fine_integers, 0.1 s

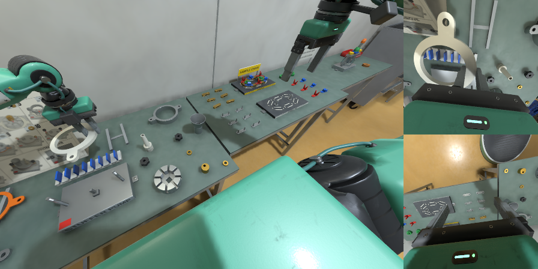R 336 -487 336, 0 0 -100, 0 100 0, 110. L 587 157 162, 0 0 -100, -4 -100 0, 24. Base. Camera 122 -38 524, 56 -30 -77, -48 -88 0
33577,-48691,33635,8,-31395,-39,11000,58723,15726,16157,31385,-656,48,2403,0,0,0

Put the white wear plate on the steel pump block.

33566,-48680,33634,9,-31407,-22,11000,57557,16441,16066,31367,1915,-28,0,4,12,-2
